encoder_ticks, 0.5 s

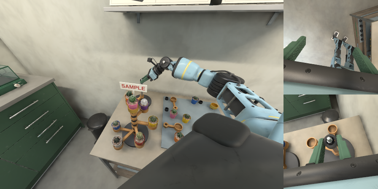R joints 95 57 -75 70 -68 52 -42, 660 -372 220, 52 52 -68, 70 -71 0, 28. L joints 25 125 14 115 130 -91 43, 334 396 420, 0 0 -100, 26 -97 0, 110. Torso joints 464. Base. Head -32 40. Camera 149 -45 591, 65 -41 -64, -53 -85 0
3134,2697,1195,2848,1271,2642,1565,28,2333,3472,2205,3355,3527,1011,2537,110,464,0,0,2048,1683,2503

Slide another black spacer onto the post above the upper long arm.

3010,2655,1213,2781,1303,2560,1454,17,2333,3472,2205,3356,3527,1010,2537,110,464,0,0,2048,1683,2503
